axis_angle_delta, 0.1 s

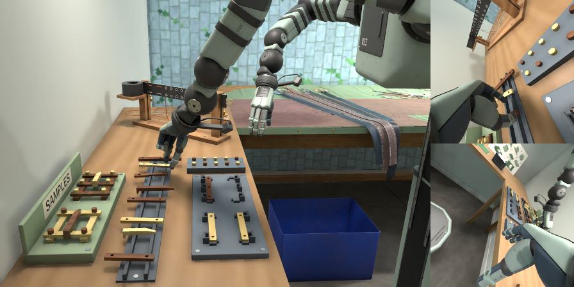R 328 -208 68, -1 0 -100, 36 93 -1, 81, tips 13 -10 103, 18 89 104, 3 90 105, -11 90 102. L 573 10 48, 25 12 -96, -48 88 -2, 15, tips 13 -20 105, 13 -59 105, 5 -36 62, -9 -34 55. Base. Camera 440 859 399, 3 -94 -34, -100 -3 1

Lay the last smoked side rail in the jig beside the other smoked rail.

right position: 0.0 0.0 0.0
left position: 2.2 -2.9 0.0; rotation: 0.03 -0.06 -1.00 8.8; gripper: 1.5; thumb: 0.0 0.1 0.0; index: 0.0 0.0 0.0; middle: 0.0 0.0 0.0; ring: 0.0 0.0 0.0
base: 0.0 0.0 0.0
